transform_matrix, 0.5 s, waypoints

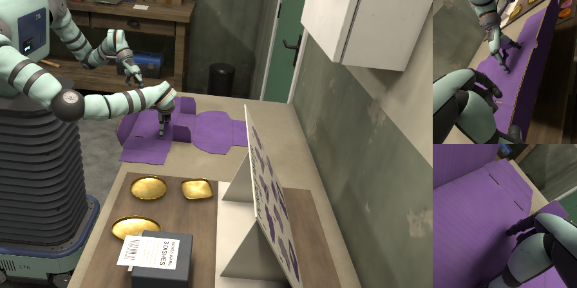R 554 -31 11, 1 1 -100, 6 100 1, 60, tips 14 -10 103, 14 87 104, 5 37 62. L 406 138 81, 12 -6 -99, -78 61 -13, 30, tips 13 -9 91, 13 -68 92, 5 -37 63. Base. Camera 718 -1155 657, 3 85 -53, 99 3 10
right matrix: -0.998 0.060 0.005 0.554 0.060 0.998 0.006 -0.031 -0.005 0.006 -1.000 0.011; gripper: 0.060; thumb: 0.014 -0.010 0.103; index: 0.014 0.087 0.104; middle: 0.005 0.037 0.062
left matrix: -0.609 -0.785 0.116 0.406 -0.793 0.606 -0.062 0.138 -0.021 -0.130 -0.991 0.081; gripper: 0.030; thumb: 0.013 -0.009 0.091; index: 0.013 -0.068 0.092; middle: 0.005 -0.037 0.063
base: 0.000 0.000 0.000

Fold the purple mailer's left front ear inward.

right matrix: -0.980 -0.004 0.201 0.489 -0.004 1.000 -0.001 -0.033 -0.201 -0.001 -0.980 0.016; gripper: 0.055; thumb: 0.013 -0.009 0.104; index: 0.013 0.086 0.105; middle: 0.005 0.036 0.063
left matrix: -0.805 -0.594 -0.012 0.366 -0.594 0.805 0.005 0.189 0.007 0.012 -1.000 0.047; gripper: 0.029; thumb: 0.013 -0.011 0.091; index: 0.013 -0.067 0.092; middle: 0.005 -0.036 0.063
